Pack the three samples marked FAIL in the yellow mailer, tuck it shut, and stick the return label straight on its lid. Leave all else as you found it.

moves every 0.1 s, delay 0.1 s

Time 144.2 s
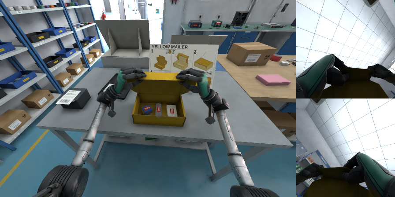C542 R534561352411492545498402480000t516541623i520553626m504551624r488549620l473548609e570598257 L495563355595491529502598521000t517459623i520446626m505449625r487452621l473452609e441598269 E506535

R500508504519500497500 L499512504519500499500
R500506503514500498500 L499510504514500500500t497476488i499523488r502508496
R500503502507499499500 L499507502506501500500
L499505501
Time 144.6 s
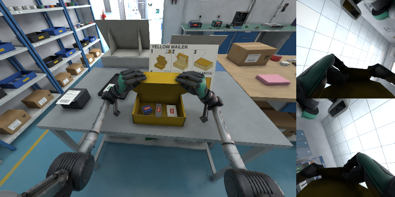C542 R534564352411482542496411455000t516540623i520553626m504551624r488549620l473548609e568593265 L495565356595482526505589546000t516459623i520446626m505449625r487452621l473452609e444593277 E506535

Rt499527486i499477488m501496498 Lt496476488i498522489r503510495
hold
hold
hold
R499500502 Lr503511494
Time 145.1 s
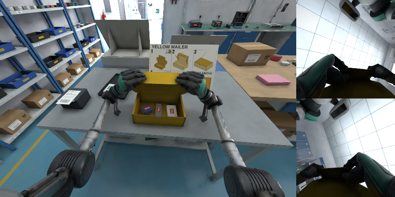C542 R534565352411482541496412453000t515540623i521553625m504551624r488549620l473548609e568592266 L495565356595481525505588547000t516459623i522447626m505449625r486453621l473452609e445593278 E506535

hold
Lt496476488r505512493
hold
hold
